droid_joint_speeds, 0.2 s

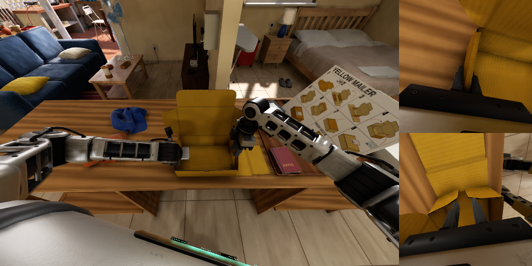R joints 53 18 -65 84 61 -95 131, 442 -55 881, -9 8 -99, -96 -26 6, 29. L joints 43 46 -85 116 18 -79 93, 398 186 825, 48 13 -87, 25 -97 0, 10. Torso joints 479. Base. Head 14 50. Camera 112 18 1348, 63 16 -76, 24 -97 0

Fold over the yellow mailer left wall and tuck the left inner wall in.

[0.00, 0.00, 0.00, 0.00, 0.00, 0.00, 0.00, 0.74, 0.00, 0.00, 0.00, -0.01, 0.01, 0.01, -0.01, 0.94, -0.001, 0.000, 0.000, 0.00, 0.00, 0.00]
